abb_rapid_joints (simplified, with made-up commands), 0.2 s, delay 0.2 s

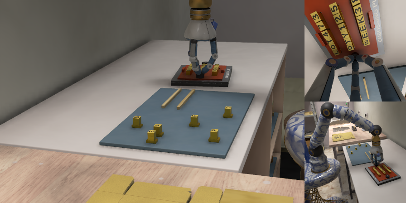R joints 36 27 19 98 -10 56 -150, 496 -169 48, 1 0 -100, -73 68 0, 7, tips 0 -12 146, 11 5 146, -10 6 146. Torso joints 462. Base. Camera 165 1185 395, 32 -90 -31, -94 -33 -3
MoveAbsJ [36.3,26.9,19.4,98.4,-10.0,56.1,-150.2], v10, fine, tool0;
g_MoveTo 7.2;
Set_thumb [0.0,-11.6,146.3];
Set_index [10.5,5.2,146.1];
Set_middle [-9.7,6.0,146.3];
Set_torso [462.4];
Set_base [0.0,0.0,0.0];

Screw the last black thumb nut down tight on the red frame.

MoveAbsJ [27.1,26.2,7.6,98.9,-3.9,55.0,-99.1], v300, fine, tool0;
Set_thumb [0.0,-12.1,146.4];
Set_index [9.9,5.8,146.7];
Set_middle [-10.6,5.6,147.0];
Set_base [0.0,0.1,0.0];
